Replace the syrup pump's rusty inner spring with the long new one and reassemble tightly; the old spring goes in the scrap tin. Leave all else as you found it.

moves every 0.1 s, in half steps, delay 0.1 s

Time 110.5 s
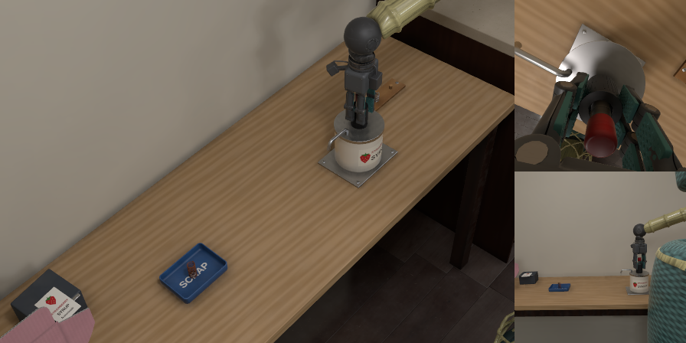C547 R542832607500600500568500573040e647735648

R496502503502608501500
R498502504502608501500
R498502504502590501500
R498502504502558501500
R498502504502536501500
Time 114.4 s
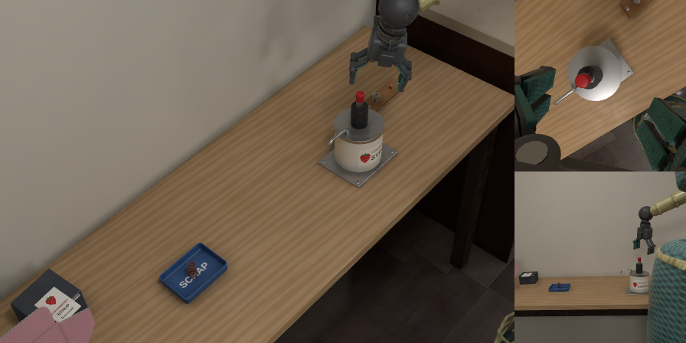C547 R553804604481597514598520494105e672709630

R542476487517470515500e567510531
R540476486516472517500e563534558
R540478486516472517500e557550570
R538478486517470515504e553558573
R538476486517470515500e547566572
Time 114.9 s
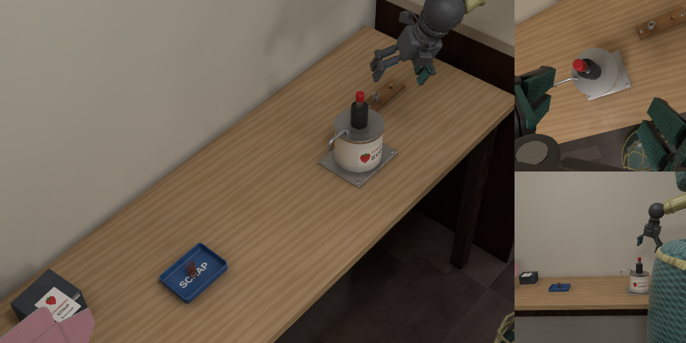C547 R564798600461589522591534525108e688718644

R538476486516472517503e542572572
R540476486516470517500e539578570
R540478486517470515500e533578565
R533480487515474514500e527570554
R528484489513480511500e522560542
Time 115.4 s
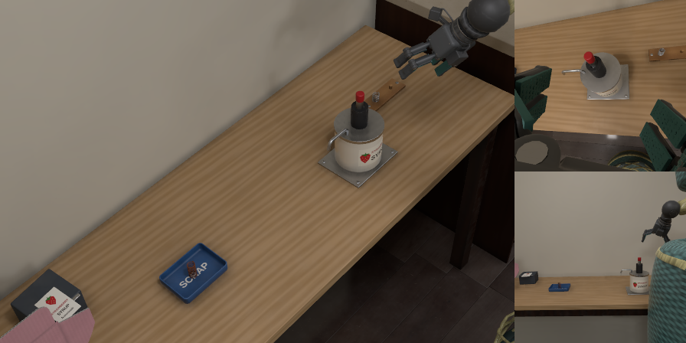C547 R575791597442578522574540554111e699738662

R521486490509484509500e519540525
R514490494506488505500
hold
R502500496
R499502497500500500500
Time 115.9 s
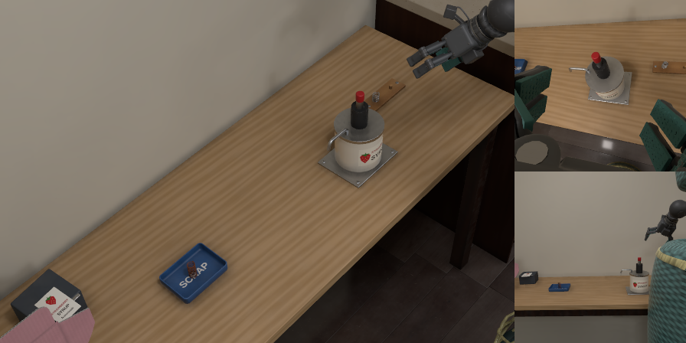C547 R578789596437575520567541562111e702744666

hold
hold
hold
hold
hold
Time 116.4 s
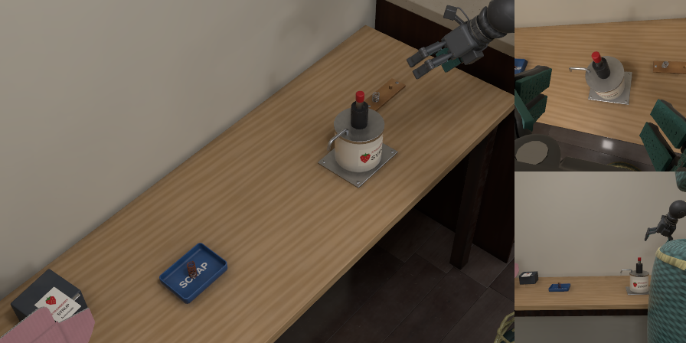C547 R578790595436574520567541562111e702744666

hold
hold
hold
hold
hold
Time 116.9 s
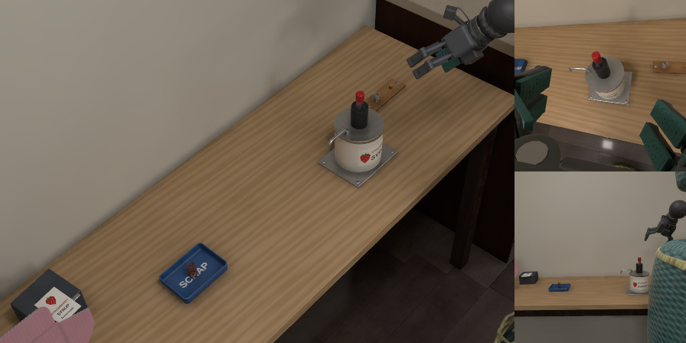C547 R578790595436574520567541562111e702744666

done
